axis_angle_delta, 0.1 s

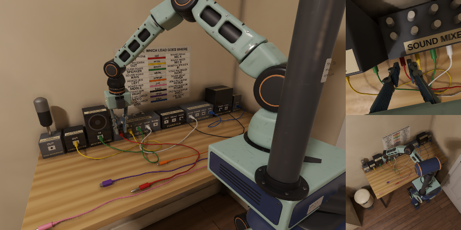R 562 293 73, 17 0 -98, 1 -100 0, 24. Base. Camera -237 444 437, 82 -43 -36, -47 -88 -2

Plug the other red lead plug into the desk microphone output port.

position: -2.6 0.2 2.3; rotation: 0.00 0.00 1.00 5.5
